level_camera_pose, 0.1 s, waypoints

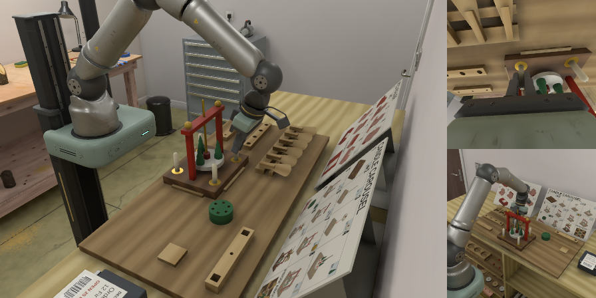R 33 441 814, -29 94 19, -48 3 -88, 11. Base. Camera 1381, -1 48 88, 100 1 0
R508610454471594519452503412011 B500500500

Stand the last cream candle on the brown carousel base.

R508614454471594519452503412000
